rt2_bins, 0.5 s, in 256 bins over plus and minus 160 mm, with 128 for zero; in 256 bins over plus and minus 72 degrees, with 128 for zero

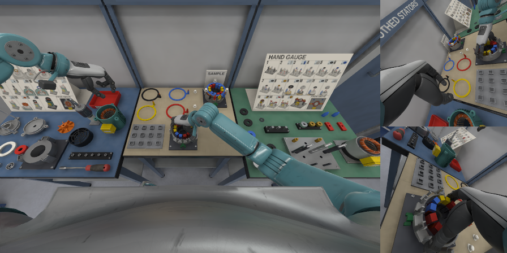R 418 36 53, -1 0 -100, 56 83 -1, 96, tips 15 -19 120, 21 111 121, 4 109 124. L 481 324 253, 0 0 -100, -71 71 0, 14, tips 15 -26 125, 15 -68 126, 6 -43 74. Base. Camera 110 0 612, 51 0 -86, 0 -100 0

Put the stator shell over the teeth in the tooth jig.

0 128 128 122 128 128 130 0 128 128 128 128 128 128 128 128 128 128 128 128 128 128 128 217 128 128 128 128 128 128 128 128 128 128 128 128
